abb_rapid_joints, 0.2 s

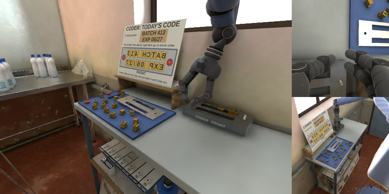R joints 106 38 -120 84 -74 36 38, 798 -286 91, -29 23 -93, -6 96 26, 18, tips 0 -21 176, 15 19 178, -15 19 178. Torso joints 638. Base. Camera 313 -606 320, 58 73 -36, 78 -63 -2
MoveAbsJ [106.4,38.0,-120.5,83.9,-74.1,36.0,37.7], vmax, fine, tool0;
g_MoveTo 17.6;
Set_thumb [0.0,-20.7,176.4];
Set_index [15.2,19.3,178.1];
Set_middle [-15.2,19.5,178.3];
Set_torso [637.6];
Set_base [0.0,0.0,0.0];

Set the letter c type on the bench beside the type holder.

MoveAbsJ [109.1,33.0,-124.2,88.3,-75.1,34.6,22.7], vmax, fine, tool0;
g_MoveTo 18.3;
Set_thumb [0.0,-20.9,176.4];
Set_index [15.2,19.4,178.0];
Set_middle [-15.2,18.9,178.1];
